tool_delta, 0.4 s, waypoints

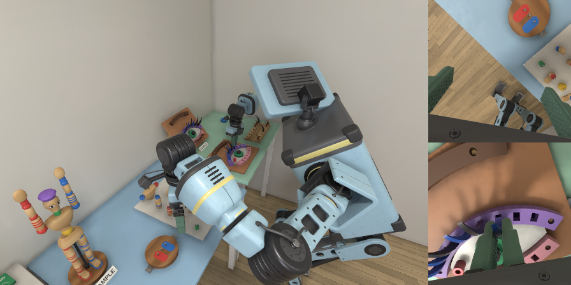R 116 687 1103, 0 100 1, 68 0 73, 8. L -94 495 429, -1 100 0, -9 0 100, 110. Base. Camera 1492, 0 53 85, 100 1 0

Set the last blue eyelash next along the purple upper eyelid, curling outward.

R500500506500500501492 L500500500 B500500500
